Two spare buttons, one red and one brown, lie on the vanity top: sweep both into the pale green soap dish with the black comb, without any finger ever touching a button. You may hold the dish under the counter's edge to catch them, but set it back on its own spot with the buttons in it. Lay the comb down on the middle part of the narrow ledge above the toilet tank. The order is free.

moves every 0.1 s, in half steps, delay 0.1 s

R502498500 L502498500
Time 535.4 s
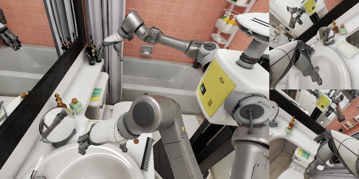C542 R480600425500600500400500504104t509490633i525612635m507613635r489613631e544589495 L492607303500600500600500496104t509510633i525388635m506387635r489387631e565603243

R502494500 L502494500
R504486503e498490498 L504486503e497490504
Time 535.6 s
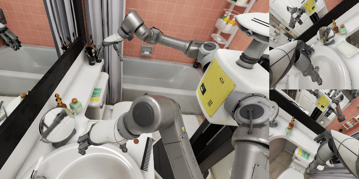C542 R480600424500600500400500504104t509490633i525612635m507613635r489613631e544589495 L492607303500600500600500496104t509510633i525388635m506387635r489387631e565603243

R504474503e500478500 L504474503e497476504
R504462503e500464500 L504462503e498464502
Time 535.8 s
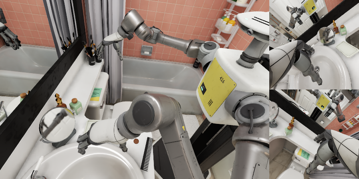C542 R480598425500600500400500504104t509490633i525612635m507613635r489613631e544588495 L492605303500600500600500496104t509510633i525388635m506387635r489387631e565602243

R504454501e498458498 L504452501e495458503
R502442500e497450495 L502442500e493450505
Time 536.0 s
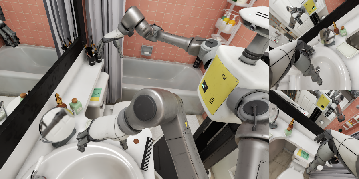C542 R480594425500600500400500504104t509490633i525612635m507613635r489613631e544584495 L492601303500600500600500496104t509510633i525388635m506387635r489387631e565598243

R502442500e497450495 L502442500e493450505
R502450502e498454498 L502448500e495454503
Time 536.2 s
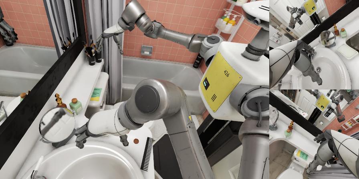C542 R480588424500600500400500504104t509490633i525612635m507613635r489613631e544578495 L492595303500600500600500496104t509510633i525388635m506387635r489387631e565593243

R504456503e498458498 L502454502e495456503
R504456503e498460498 L502454502e495458503
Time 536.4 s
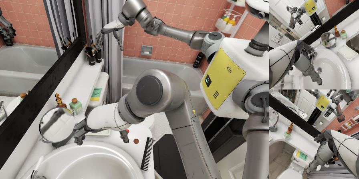C542 R480583425500600500400500504104t509490633i525612635m507613635r489613631e544573495 L492589303500600500600500496104t509510633i525388635m506387635r489387631e564588243

R504454501e498458498 L504454501e495458503
R502460500e498462498 L504460501e498464502
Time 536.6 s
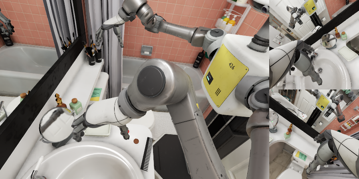C542 R480579425500600500400500504104t509490633i525612635m507613635r489613631e544569495 L492585303500600500600500496104t509510633i525388635m506387635r489387631e564583243

R502464500e498466498 L504464501e497468504
R502458502e498462498 L502458502e495462503
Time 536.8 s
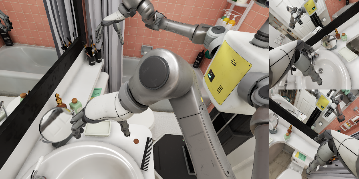C542 R480575425500600500400500504104t509490633i525612635m507613635r489613631e544564495 L492581303500600500600500496104t509510633i525388635m506387635r489387631e564579243

R504458503e498462498 L502458502e495462503
R504464503e498466498 L504462503e497466504
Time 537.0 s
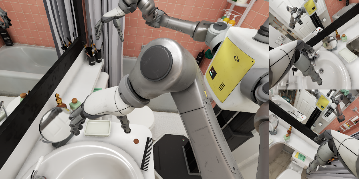C542 R480570425500600500400500504104t509490633i525612635m507613635r489613631e544560495 L492577303500600500600500496104t509510633i525388635m506387635r489387631e564575243

R504460501e498462498 L504458501e497462504
R502454500e498458498 L502452500e497456504
